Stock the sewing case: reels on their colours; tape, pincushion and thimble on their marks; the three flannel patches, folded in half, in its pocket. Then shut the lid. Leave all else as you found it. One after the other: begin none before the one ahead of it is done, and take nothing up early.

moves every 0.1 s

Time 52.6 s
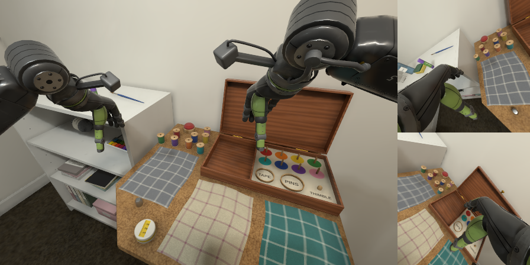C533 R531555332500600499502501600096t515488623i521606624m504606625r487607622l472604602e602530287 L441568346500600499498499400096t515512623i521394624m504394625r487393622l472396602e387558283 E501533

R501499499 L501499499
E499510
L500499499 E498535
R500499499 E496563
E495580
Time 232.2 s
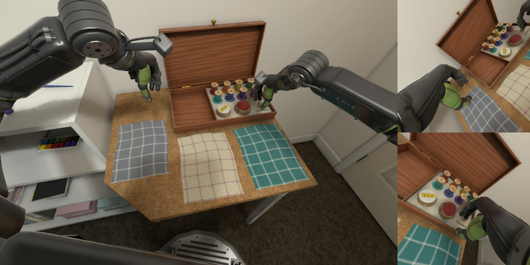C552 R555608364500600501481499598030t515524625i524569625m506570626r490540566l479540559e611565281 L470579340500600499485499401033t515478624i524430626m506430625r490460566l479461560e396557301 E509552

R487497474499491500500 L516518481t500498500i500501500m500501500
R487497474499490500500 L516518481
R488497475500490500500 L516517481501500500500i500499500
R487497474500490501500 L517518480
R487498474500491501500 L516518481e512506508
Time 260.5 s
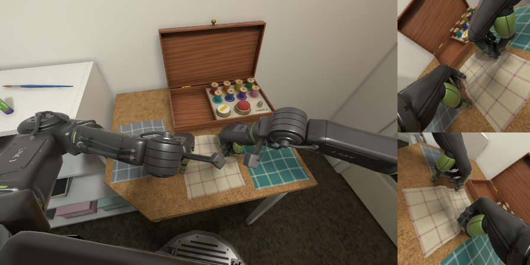C552 R524620319500600500424500565000t516543622i522551625m503547625r487547621l473549609e614574276 L492620313500600500486500401050t507490627i523410628m504439614r489456601l480464580e415582308 E509552

Lt506524495i500483495r499445522l491433524
Lt503513497m500483501r501472502l494453502
Lm500488499r502487498l500480494
Lt501502500m500492500r500491499l501493497
Li499496499l500495497
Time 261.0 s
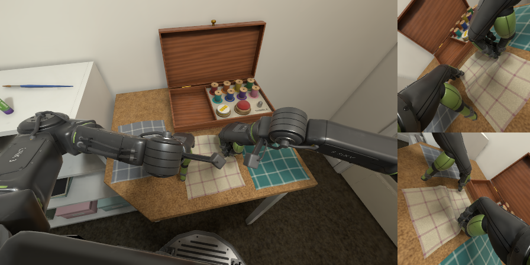C552 R524620319500600500424500565000t516543622i522551625m503547625r487547621l473549609e614574276 L492620313500600500486500401096t514513622i522397625m504394625r487395622l472397603e415582308 E509552

Lt501496501i499501500m500504500r500503500l500501500
L501500500t501487502i499511500m500512500r500511500l500510505
L501501500t501484502i499514501r500511500l500511505
L501502500t500486501i500511500m500512500r500511500l500512503
L501502499t500489500i500511500m500512500r500511500l500512502
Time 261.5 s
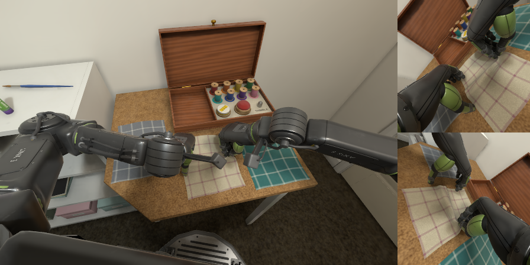C552 R524620319500600500424500565000t516543622i522551625m503547625r487547621l473549609e614574276 L492621313500600500486500401071t515496625i521411626m504409625r487408622l473413609e415582308 E509552

L501502499t500490500i500511500m500512500r500511500l500511500
L500502500t500490500i500511500m500512500r500511500l500504500
L500502500t500491500i500504500m500505500r500505500l500502500
L500502499t500498500i500504500m500505500r500505500l500501500
L501502499t500497500r500504500
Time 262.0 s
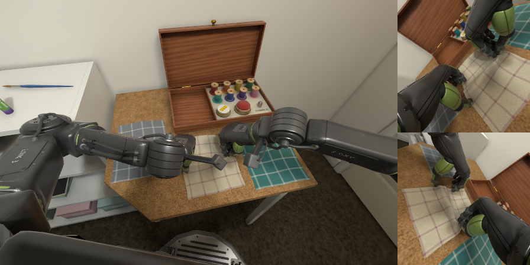C552 R524620319500600500424500565000t516543622i522551625m503547625r487547621l473549609e614574276 L493622314500600500486500401048t515485625i521423626m504422626r488421622l473421609e415583307 E509552

L501502500t500497499i500504499
L501503500t500498500i500501500
L501503500
L500502500
L500501500i500499500
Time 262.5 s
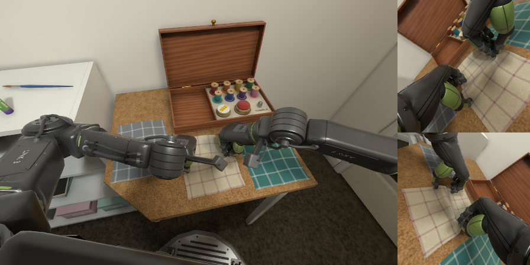C552 R524620319500600500424500565000t516543622i522551625m503547625r487547621l473549609e614574276 L493624314500600500486500401044t515483625i521424626m504424625r488423622l473421609e416584307 E509552

L501502500
L501502499
L501502499
L501502500
L501502500
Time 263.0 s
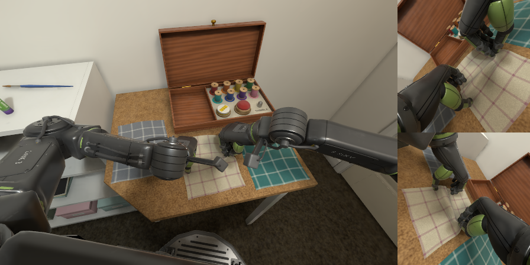C552 R524620319500600500424500565000t516543622i522551625m503547625r487547621l473549609e614574276 L494626314500600500486500401044t515483625i521423626m504424625r488423622l473421609e416585307 E509552

L500502500
hold
L500500499
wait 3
L500500499
L500502499
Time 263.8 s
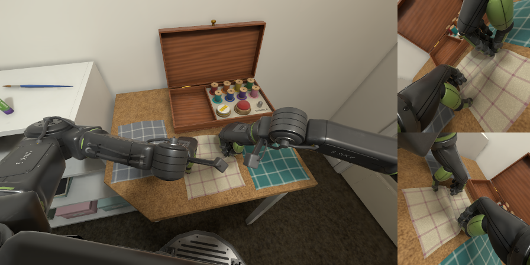C552 R524620319500600500424500565000t516543622i522551625m503547625r487547621l473549609e614574276 L494627314500600500486500401044t515483625i521423626m504424625r488423622l473421609e416585307 E509552

L499503499
L499503500
L499503500
hold
R500499500 L499503499t500499499
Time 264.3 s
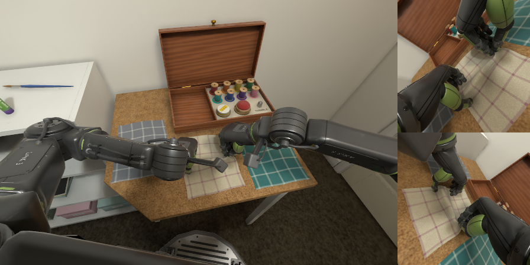C552 R524620319500600500424500565000t516543622i522551625m503547625r487547621l473549609e614574276 L494628315500600500486500401045t515483625i521424626m504424625r488423622l473421609e416585307 E509552

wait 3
Lt500498500
hold
hold
Lt500495500i500505500m500505500r500506500l500504500
hold
Li500506500m500505500r500506500l500504500
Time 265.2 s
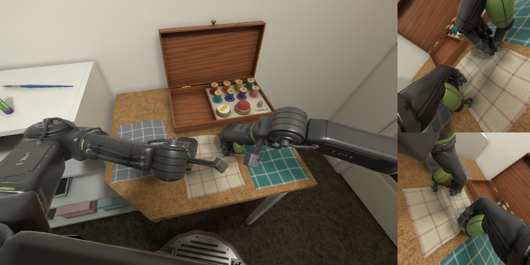C552 R524620319500600500424500565000t516543622i522551625m503547625r487547621l473549609e614573276 L494628315500600501486501401043t515484624i521425626m504427625r488429622l473425609e416586307 E509552

Lt500499500i500506500m500505500r500506500l500504500
Li500504500m500505500r500506500l500504500
L499502498i500502499m500505500r500506500l500505500
Lt500499500m500505500r500506500l500505500
L499503498m500505500r500506500l500505500
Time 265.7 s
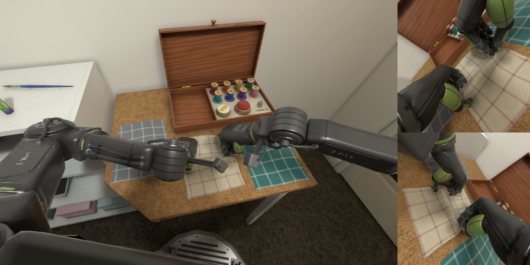C552 R524620319500600500424500565000t516543622i522551625m503547625r487547621l473549609e614573276 L494627315500600501486501401039t515484624i521427625m504433626r488438622l472432609e416586306 E509552

Lm500506500r500506500l500505500
Lt501491499i500503500m500503499r500497500l500501500
Lt501479497i500509499m501505498
Lt502469493i499514497m501508497r500496500l500499500
L499502499499500500500t503470492i499513497m500509497r500501500l500502500
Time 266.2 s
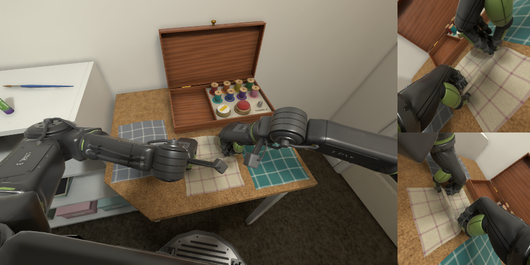C552 R524620319500600500424500565000t516543622i522551625m503547625r487547621l473549609e614573276 L494628314500600500486500401018t515470623i521436624m504438624r488436622l472434609e416586307 E509552

Lt502479493i500511497m500508498r500505500l500505500
L500501499t501490497i500509498m500508499r500506500l500506500
Li500508498m500506499r500505499l500506500
Lt500492497i500509498m500506499r500504499l500505500
Lt500490496i500510497m500507498r500504500l500504500
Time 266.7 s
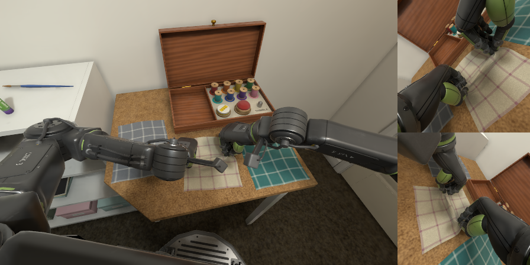C552 R524620319500600500424500565000t516543622i522551625m503547625r487547621l473549609e614573276 L494628315500600500486500401000t517455619i521442623m504445624r487443621l472442609e416586306 E509552

Li500511497m501507498r500504500l500503500
L500500498t501488495i499512496m501507498l501503500
R500497499 L500497498m501508498r500503500
R500496499 L500493498t501487494i499513495m500508497l500503500
R500494499 L500487499r500502500
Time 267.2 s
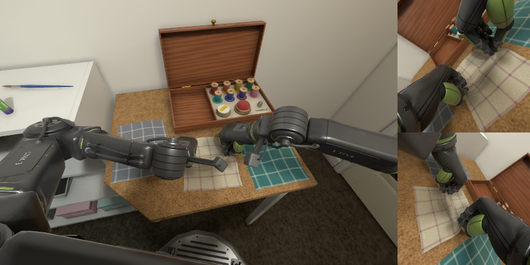C552 R524619319500600500424500565000t516543622i522551625m503547625r487547621l473549609e614573276 L494626314500600499486499401000t517456620i520442624m504448625r487448622l472447610e416585306 E509552

R500492499 L499482499t501486494r500502500
R500490499 L499478499m501507497
R500489500 L499476499i500514495
R499487501501500500500 L500475500500501500500t501485494m500508497l501501500e503484508
R499484501 L500476501e501477509
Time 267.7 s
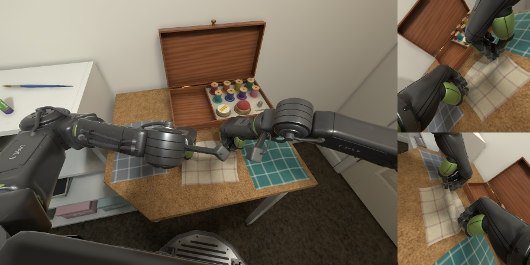C552 R524613319500600500424500565000t516543622i522551625m503547625r487547621l473549609e614571277 L494614315500600500485500401000t517456620i520442625m504449625r487450622l472448610e417580310 E509552

R499480501500501500500 L499476502500501500500t501484493i500515495r500501500l500501500e501473508
R499478502 L499476503500501500500t501484493m501508496r500502500l500502500e499472507
R499478503500501500500 L499476503500501500500i499516494e499471506
R499476503 L499476503500501500500t501483493i498516494m502508497r500502500e496467505
R499476503500501500500 L499477503500501500500m502508496l500501500e496470503
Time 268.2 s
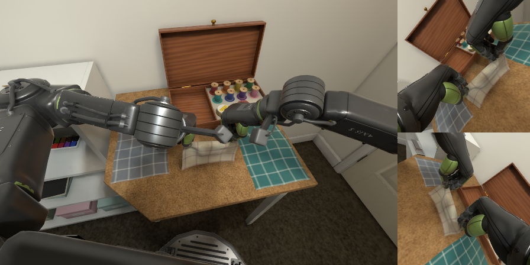C552 R523602321500600500425500566000t516543622i522551625m503547625r487547621l473549609e613565279 L493603316500600500483500401000t518455621i521442626m504451625r487452622l472450610e416564313 E509552

R499477503 L499477503500501500500t501483492e498479501
R499480503500501500500 L499479503t501482491i499517493m500509495e499483500
R499482503 L499482502500501500500e498482500
R499487501500501500500 L500487501e497485500
R500491500 L500491500i500518493e499488499
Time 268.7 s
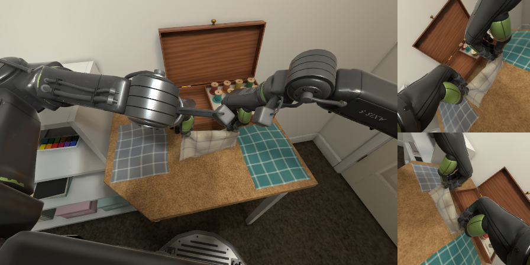C552 R523592323500600500426500567000t516543622i522551625m503547625r487547621l473549609e612560281 L493593318500600499482499402000t517455621i519442626m503451625r487453622l472451610e415553313 E509552

hold
R500499499
Lt501481491
hold
hold
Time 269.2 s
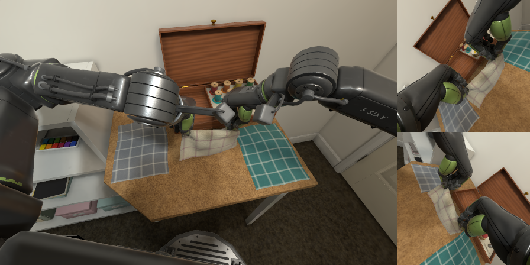C552 R523591323500600500426500567000t516543622i522551625m503547625r487547621l473549609e612559281 L493592318500600499482499402000t517455621i520443626m503452625r487453622l472451610e415551313 E509552

Lm502509496
hold
hold
hold
hold
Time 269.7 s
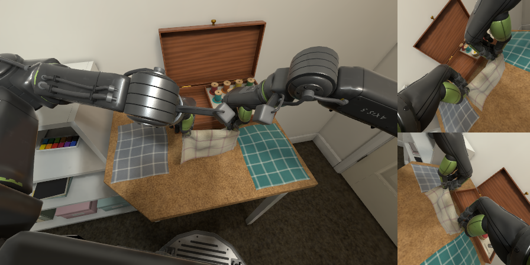C552 R523591323500600500426500567000t516543622i522551625m503547625r487547621l473549609e612559281 L493592318500600500482499402000t518456622i520443626m506452626r487453622l472451610e415551313 E509552

hold
hold
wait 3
R497499500501501500500 L497498503501502500500
R495498502501503501500 L494498507501503500500
R492497503501505501500 L490497511501505500500
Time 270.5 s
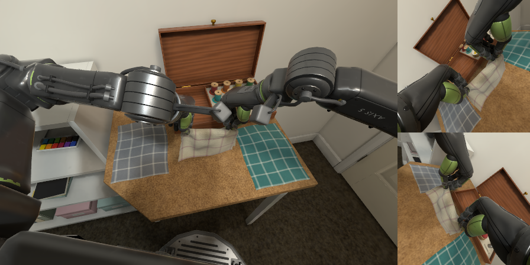C552 R522591323499600501427499569000t516543622i522551625m503547625r487547621l473549609e611559282 L492592320500600500479500402000t518456622i520443626m506452626r487453622l472451610e412552312 E509552

R489497505502507501500 L488497514502507500500
R486497505503508502500 L486497518502509501500
R485497506503509502500 L485497520502510501500
R484497506503510502500 L484496521502510501500
R484497507503510502500 L484496521502510500500
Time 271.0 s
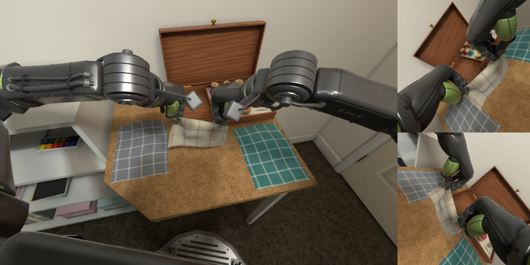C552 R514590327497600506439493579000t516543622i522551625m503547625r487547621l473549609e605559287 L484590330498600503463503407000t519456622i520443626m506452626r487453622l472451610e400553304 E509552

R484497506503509502500 L485496521503510500500
R484497506503509502500 L486496521503510501500
R483497507503510502500 L486497520502510501500
R483497507503510502500 L487497520502510501500
R482497507503510502500 L487496521503510500500
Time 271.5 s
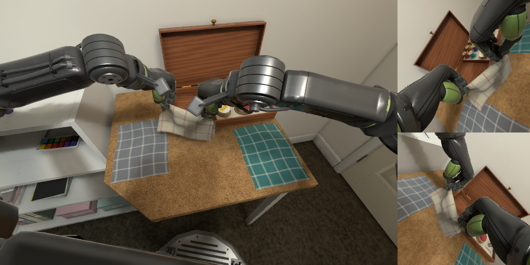C552 R505589332495599512455487588000t516543622i522551625m503547625r487547621l473549609e595559294 L477589342499600508446506416000t519456622i520443626m506452626r487453622l472451610e391554297 E509552

R483497507503510501500 L488496521503510500500e492498492
R483497508502511501500 L490497523502510501500
R483498510502512501500 L491498525502509501500
R483499511502512501500 L493499525502509500500
R483499511502513500500 L494499525503510500500
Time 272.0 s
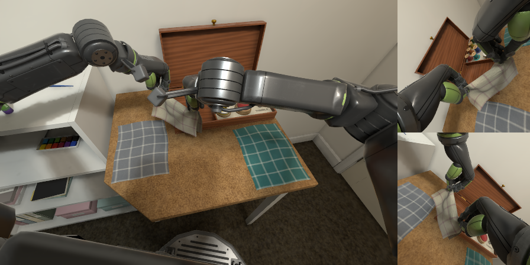C552 R495588337496599517475483595000t516543622i522551625m503547625r487547621l473549609e580557300 L471588356500599511432508427000t519456622i520443626m506452626r487453622l472451610e390554295 E509552

R482500512502513500500 L495499526503510500500
R481500512502513500500 L495499525502510500500
R481499513502514500500e465491506 L495499525502510500500
R481499514502514500500e466485504 L496499525503510499500e505501505
R481499514502513501500e464483502 L496499524503509499500e510502509
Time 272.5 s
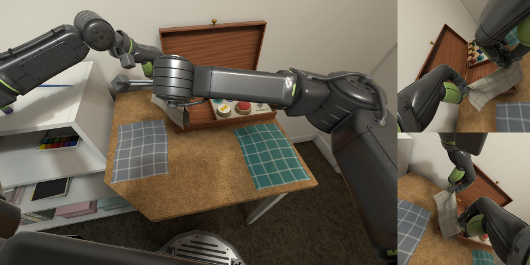C552 R485589345501598520500480598000t516543622i522551626m503547625r487547621l473549609e562553304 L468588370504599515419512442000t519456622i520443626m506452626r487453622l472451610e393555298 E509552

R480499514502513501500e464484500 L497498523503509500500e513503512
R480499515502513500500e460490498 L497499522502510501500
R481501515502512500500 L497501521502509500500
R485504513502511500500 L499504518502508500500
R490508510502508500500 L501508514502506500500
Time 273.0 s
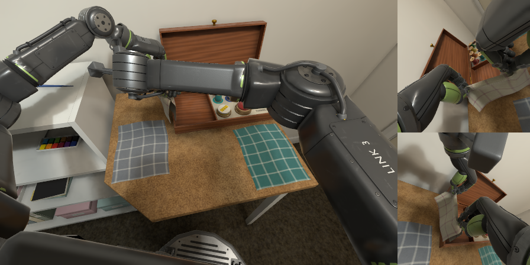C552 R475590354506597523523476594000t516543622i522551626m503547625r487547621l473549609e542549303 L467590383507598518411514457000t519456622i520443626m506452626r487453622l472451610e401558304 E509552

R496513506501505501500 L503511508502504500500
R501515502 L504514503
R503513500 L505512501
R503509499 L503508500
L501504499
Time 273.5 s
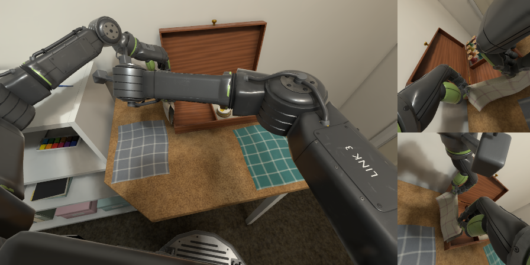C552 R474597356507597523527476593000t516543622i522551626m503547625r487547621l473549609e539553302 L468596386508598519409515460000t519456622i520443626m506452626r487453622l472451610e403561306 E509552

hold
R501499499
hold
hold
hold
R502499498 L502498499
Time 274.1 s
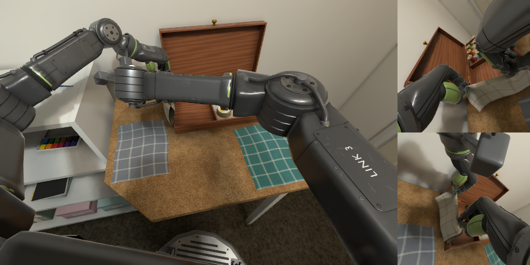C552 R474597356507597523527476593000t516543622i522551626m503547625r487547621l473549609e540553302 L468597386508598519409515460000t519456622i520443626m506452626r487453622l472451610e403561306 E509552

hold
hold
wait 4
L502499499
R503499499 L504499499
R506500500 L506500499
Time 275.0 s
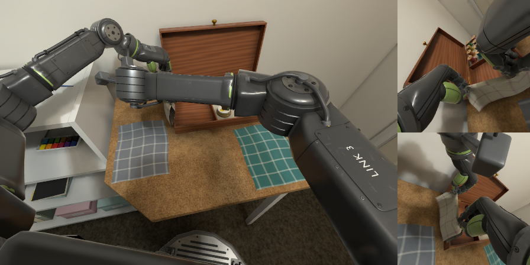C552 R475597356507597523527476593000t516543622i522551626m503547625r487547621l473549609e540553302 L469597386508598519409515460000t519456622i520443626m506452626r487453622l472451610e404561306 E509552

R510501501 L508502500
R512502501 L511503501
R514503501 L514503501499500501500
R515504502 L516504501
R516504502 L516504501
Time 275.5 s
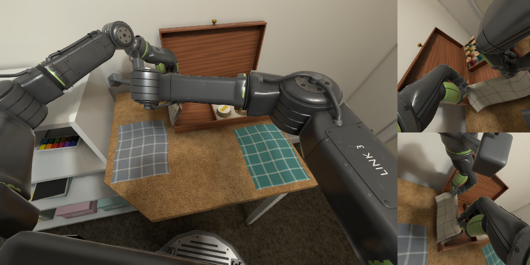C552 R481600358507597523527476593000t516543622i522551626m503547625r487547621l473549609e546553303 L476600387507598518409514460000t519456622i520443626m506452626r487453622l472451610e408562309 E509552

R516504502 L516505501
R515504502 L516505501
R515504502500501499500 L515505501
R515505502 L515506501
R515506502 L514507502e511501505
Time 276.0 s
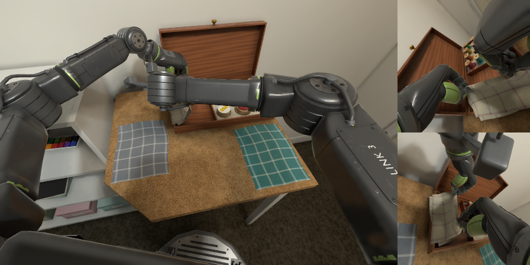C552 R489603359508597523528476593000t516543622i522551626m503547625r487547621l473549609e553554304 L483603388507598518409514460000t519456622i520443626m506452626r487453622l472451610e413564311 E509552

R514507502e513508500 L514507501e511501505
R514508502 L514506501e512503506
R514508501 L514509501e512504505
R514508501 L514508501
R513508502 L514508501
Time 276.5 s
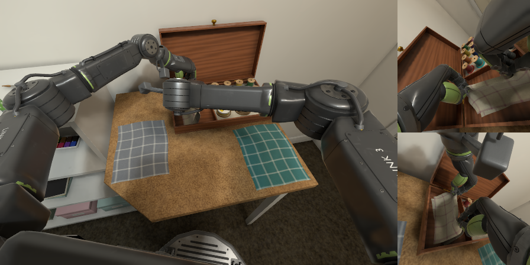C552 R496607361508597523527476593000t516543622i522551626m503547625r487547621l473549609e560558304 L490608390507598518409514460000t519456622i520443626m506452626r487453622l472451610e419565314 E509552

R514509502 L513509501
R513509501 L513509501
R513509501 L512509502
R512509501 L512509501
R512510501 L512510501
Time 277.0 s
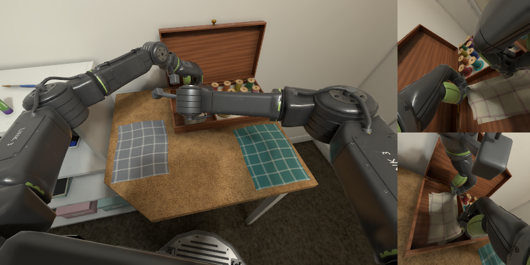C552 R502613362508597523527476593000t516543622i522551626m503547625r487547621l473549609e565560303 L496613391507598518409514460000t519456622i520443626m506452626r487453622l472451610e425568315 E509552

R511509501 L512509500
R509508501 L509507500
R507505500 L507505500
R505503500 L505503500
R503501499
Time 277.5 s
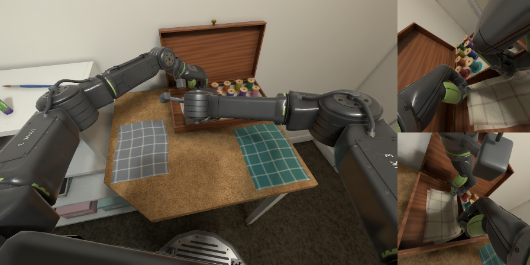C552 R507617363508597523527476593000t516543622i522551626m503547625r487547621l473549609e568562302 L501618392507598518409514460000t519456622i520443626m506452626r487453622l472451610e429570316 E509552

hold
hold
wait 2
R500496499 L499497499
R498493499 L498493499
R496489498500500501500 L496489498
